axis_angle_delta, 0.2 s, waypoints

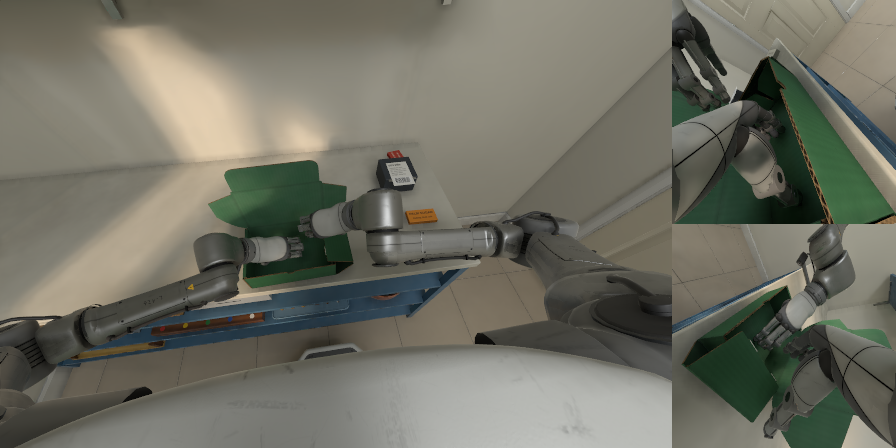R 478 -39 935, 57 -6 -82, -3 99 -10, 104, tips 9 -10 133, 25 112 135, 6 113 135, -12 113 131. L 464 111 817, 35 -1 -94, -10 99 -5, 92, tips 10 4 133, 23 -104 135, 7 -104 135, -11 -105 131. Base. Head -8 56. Camera 122 -10 1479, 55 -8 -83, -14 -99 0

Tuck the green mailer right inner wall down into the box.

right position: -1.8 0.0 -1.4; rotation: 0.00 -0.99 0.11 9.8; thumb: 0.0 0.0 0.0; index: 0.0 -0.1 0.0; middle: 0.0 0.0 0.0; ring: 0.0 0.0 0.1
left position: 0.0 0.2 -1.1; rotation: 0.33 0.72 0.61 0.8; gripper: 8.9; thumb: 0.0 -0.2 0.0; index: 0.1 0.0 0.0; middle: 0.0 0.0 0.0; ring: 0.0 0.0 0.0
base: 0.0 0.0 0.0
head: 0.0 -0.2
